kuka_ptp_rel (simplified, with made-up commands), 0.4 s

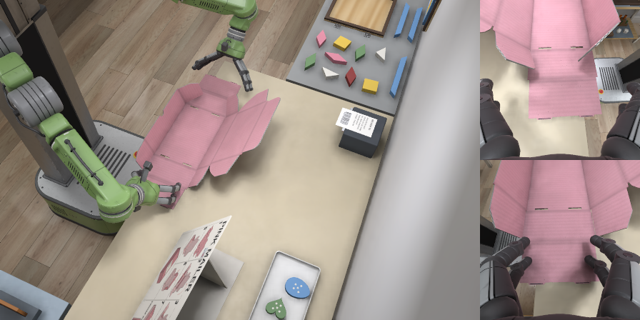R joints 24 18 36 19 75 -112 7, 528 -222 29, 0 67 -74, 100 0 1, 94, tips 18 -55 147, 18 55 146, -18 50 146, -18 -57 146. L joints 21 19 38 17 74 -113 8, 532 214 37, -5 -65 -76, -100 6 1, 126, tips 19 100 128, 18 -101 130, -18 -101 130, -18 102 130. Torso joints 787. Base. Camera 971 -721 1179, -19 50 -85, 92 39 2

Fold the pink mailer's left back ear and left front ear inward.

R: PTP_REL {A1 -0.10, A2 1.14, A3 -1.35, A4 -0.36, A5 -0.33, A6 0.63, A7 -0.52}
R: GRIP(94.1)
R: SET_middle({middle_x 0.0, middle_y 4.2, middle_z -0.8})
R: SET_ring({ring_x 0.0, ring_y 1.1, ring_z 0.1})
L: PTP_REL {A1 -0.63, A2 1.67, A3 -1.96, A4 -0.30, A5 -0.64, A6 0.87, A7 -1.03}
